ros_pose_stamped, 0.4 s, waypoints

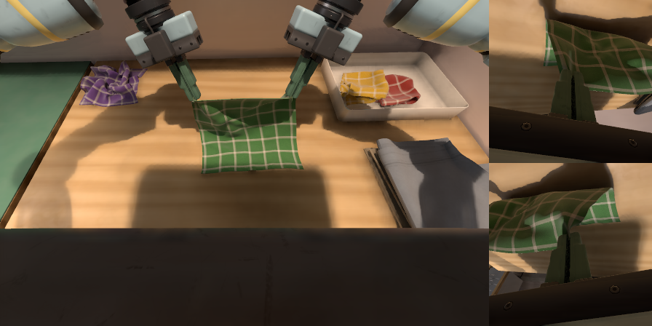R 511 -100 955, -28 31 -91, -8 -95 -30, 2. L 510 106 949, -29 -29 -91, 9 -96 28, 2. Base. Head 0 62. Camera 201 0 1220, 47 0 -88, 0 -100 0
right_pose: {position: {x: 0.5112, y: -0.1002, z: 0.9555}, orientation: {x: -0.976, y: 0.018, z: 0.147, w: 0.157}}
right_gripper: {position: 0.0023}
left_pose: {position: {x: 0.5100, y: 0.1064, z: 0.9490}, orientation: {x: 0.977, y: 0.022, z: -0.153, w: 0.148}}
left_gripper: {position: 0.0018}
base: {forward: 0.0000, left: 0.0000, turn_left: 0.000}
head: {pan: -0.001, tilt: 1.080}

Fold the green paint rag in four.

right_pose: {position: {x: 0.5543, y: -0.1004, z: 0.9251}, orientation: {x: -0.982, y: 0.016, z: 0.107, w: 0.156}}
right_gripper: {position: 0.0000}
left_pose: {position: {x: 0.5519, y: 0.1063, z: 0.9191}, orientation: {x: 0.983, y: 0.014, z: -0.111, w: 0.149}}
left_gripper: {position: 0.0000}
base: {forward: 0.0000, left: 0.0002, turn_left: 0.000}
